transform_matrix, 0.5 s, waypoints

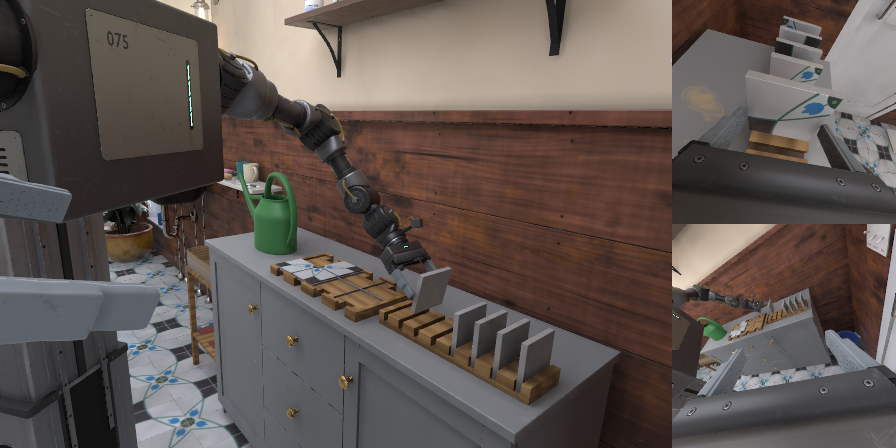R 345 -348 435, 35 87 -34, 86 -44 -26, 110. L 493 460 113, 63 -48 -61, -60 -80 0, 99. Base. Camera 536 -524 505, -26 94 -24, 96 27 2
right matrix: 0.380 0.857 0.347 0.345 0.203 -0.444 0.873 -0.348 0.902 -0.261 -0.343 0.435; gripper: 0.110
left matrix: 0.486 -0.601 0.635 0.493 -0.364 -0.799 -0.479 0.460 0.795 0.001 -0.607 0.113; gripper: 0.099
base: 0.000 0.000 0.000

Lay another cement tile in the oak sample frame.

right matrix: 0.380 0.857 0.348 0.344 0.203 -0.444 0.873 -0.348 0.902 -0.261 -0.343 0.435
left matrix: 0.702 -0.607 0.371 0.345 -0.529 -0.794 -0.299 0.599 0.476 0.014 -0.879 0.123; gripper: 0.090
